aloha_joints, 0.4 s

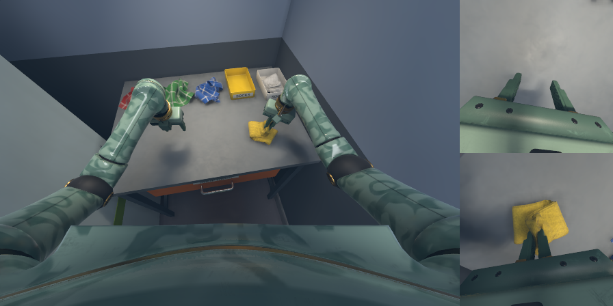R joints 45 13 -26 71 77 -117 -103, 559 -168 861, 6 22 -97, 27 93 23, 8. L joints 36 22 -28 98 71 -126 76, 522 222 894, 25 1 -97, 4 -100 0, 60. Torso joints 364. Base. Head 0 60. Camera 124 0 1384, 50 0 -87, 0 -100 0
[0.631, 0.393, -0.487, 1.703, 1.246, -2.199, 1.319, 0.54, 0.791, 0.230, -0.461, 1.242, 1.338, -2.035, -1.795, 0.07, 0.364, 0.000, 0.000, 0.000, -0.001, 1.049]

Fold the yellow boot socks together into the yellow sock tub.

[0.631, 0.393, -0.487, 1.703, 1.246, -2.199, 1.319, 0.54, 0.726, 0.271, -0.420, 1.256, 1.326, -1.934, -1.873, 0.07, 0.364, 0.000, 0.000, 0.000, -0.001, 1.049]
